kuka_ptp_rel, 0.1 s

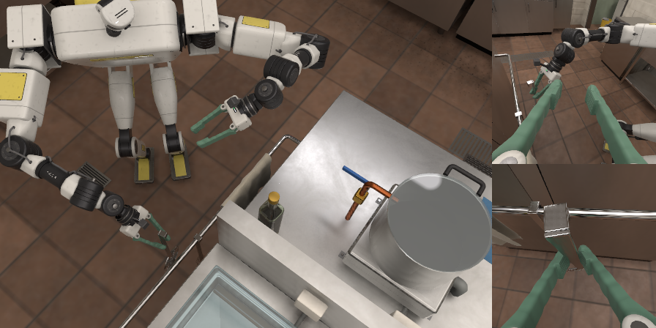R joints 110 12 -77 72 -51 -13 -102, 742 72 805, 33 57 -75, 86 -51 0, 17. L joints 109 74 -42 121 -51 35 -93, 531 237 1135, 23 -88 -41, -97 -26 1, 40. Torso joints 295. Camera 1295 249 2390, -46 8 -88, 13 99 2

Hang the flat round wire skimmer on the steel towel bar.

R: PTP_REL {A1 -0.86, A2 -1.36, A3 -0.41, A4 -3.52, A5 1.97, A6 -0.92, A7 0.18}
R: GRIP(0.4)
